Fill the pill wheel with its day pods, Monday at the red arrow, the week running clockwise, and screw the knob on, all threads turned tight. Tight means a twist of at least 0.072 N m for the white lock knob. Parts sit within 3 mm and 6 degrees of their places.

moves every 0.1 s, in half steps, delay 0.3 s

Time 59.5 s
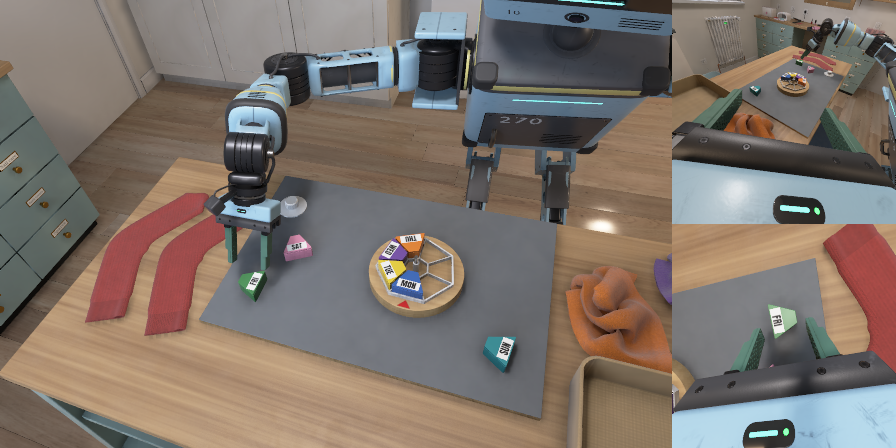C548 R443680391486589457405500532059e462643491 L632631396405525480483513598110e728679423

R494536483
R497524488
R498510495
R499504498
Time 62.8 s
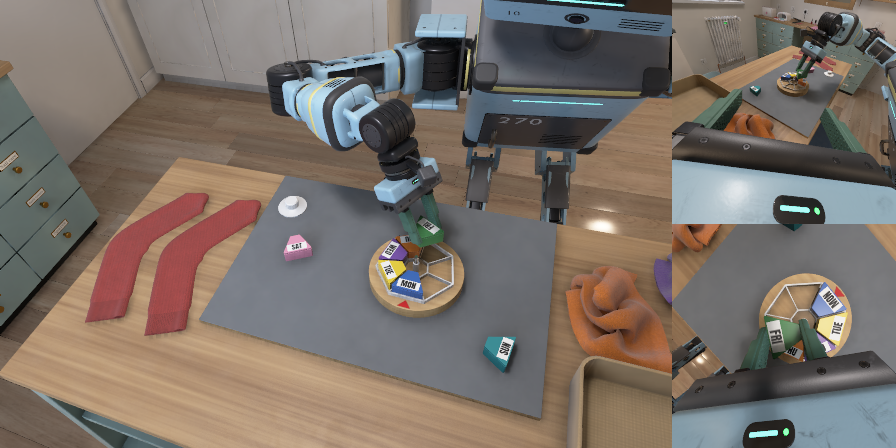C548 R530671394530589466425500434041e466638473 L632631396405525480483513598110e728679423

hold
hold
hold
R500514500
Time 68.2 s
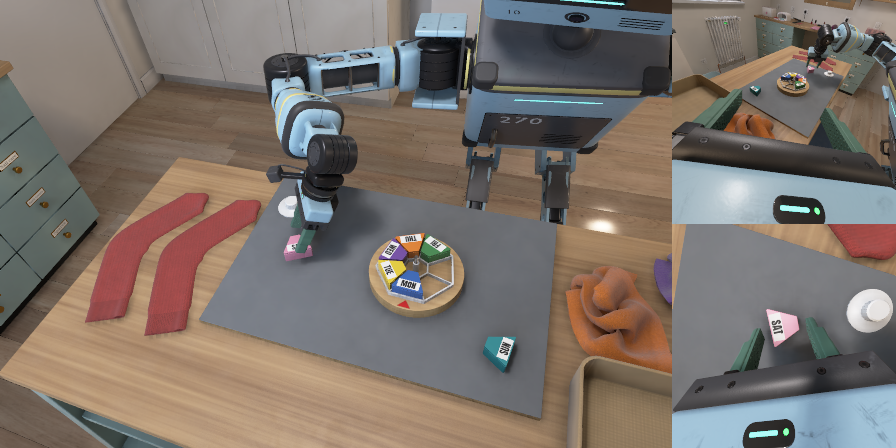C548 R464686410458590492481500598059e462642487 L632631396405525480483513598110e728679423

hold
hold
R500500500500500500479
hold
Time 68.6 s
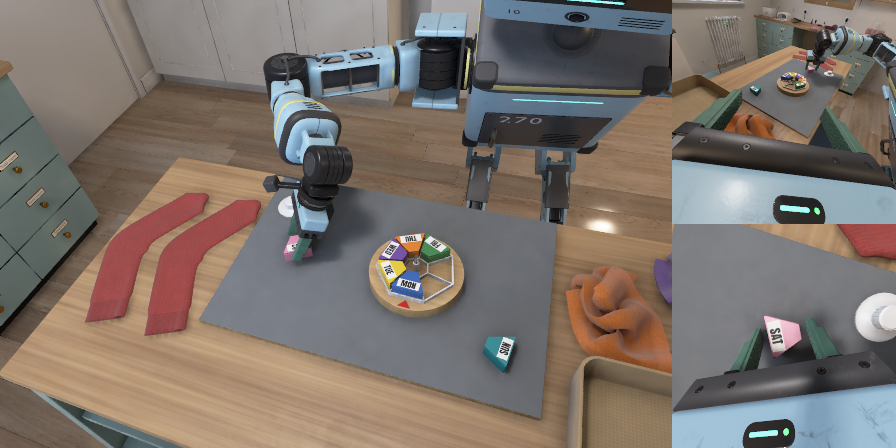C548 R462690409458590492481500598059e462642488 L632631396405525480483513598110e728679423

hold
hold
hold
hold
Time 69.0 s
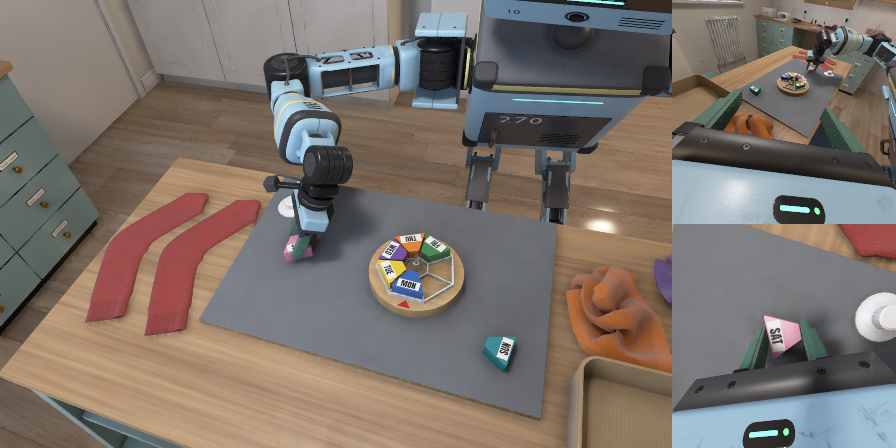C548 R462690409458590492481500598042e462642488 L632631396405525480483513598110e728679423

R500482500500500500496
R500462500
R504436498
R513422494502494499505
R544428485503478497500
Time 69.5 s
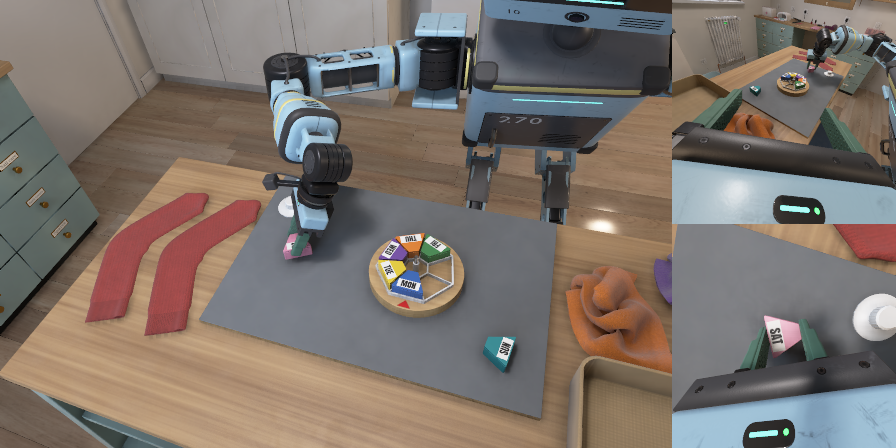C548 R462688409458590492481500598041e462642488 L632631396405525480483513598110e728679423

R575444473504462494500e508476470
R596470465506452493500e510478463
R608490462505446491500e512484457
R612500462501444493500e512486459
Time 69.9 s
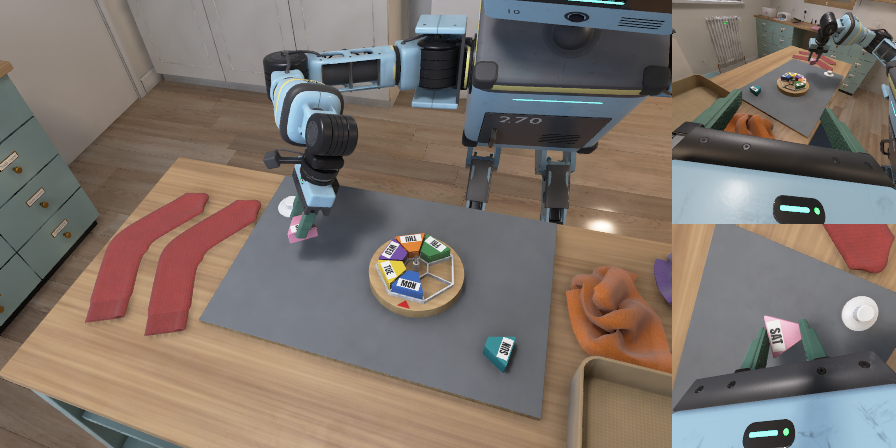C548 R469672407461591489470499595041e463638485 L632631396405525480483513598110e728679423

R614502462499444494500
R614500462498442496500
R612498461497442497500
R612498461495444498500e523490448
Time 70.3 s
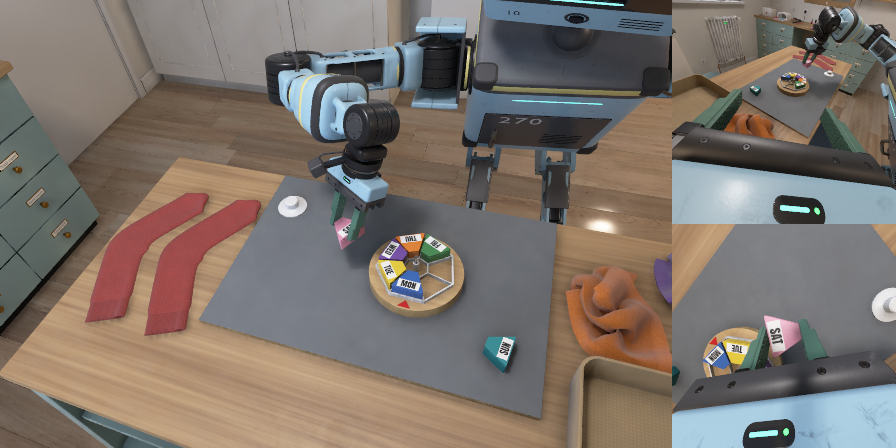C548 R493670399472593477435499576041e466634477 L632631396405525480483513598110e728679423

R609498464494446501500e526490446
R597502467493452503500e526492451
R580508473492460501500
R552512483494474501500
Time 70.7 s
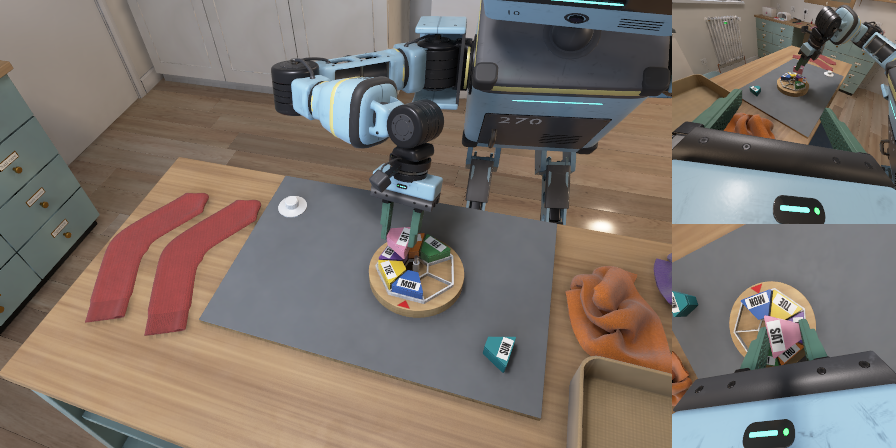C548 R518670390485593466409501541041e470632465 L632631396405525480483513598110e728679423

R526516490496486502500
R509512496498494501500
R502504499
hold
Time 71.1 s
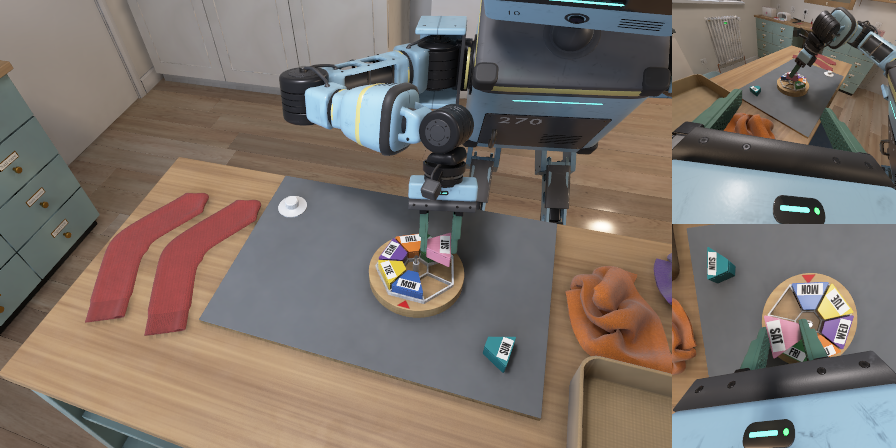C548 R533672385493591459401500516041e475632456 L632631396405525480483513598110e728679423

hold
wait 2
R502512499
R502526499
R502534499499500503500
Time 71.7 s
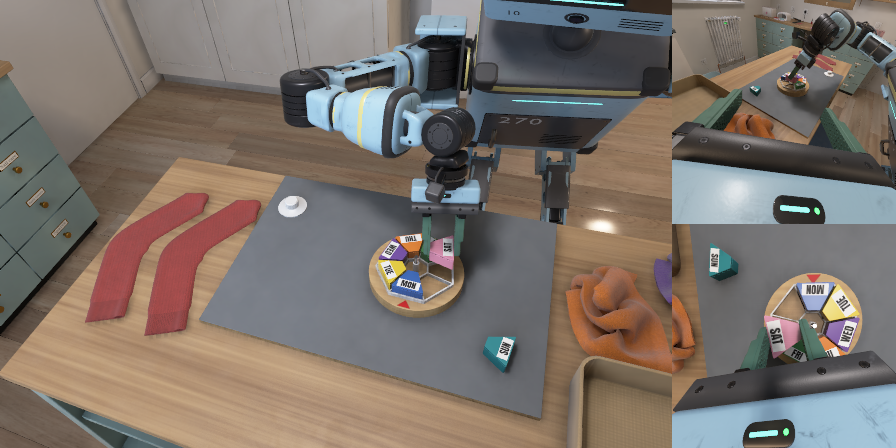C548 R533673385494591458401500515041e475632455 L632631396405525480483513598110e728679423

R500536500
R500532500
R500524500
R500518500
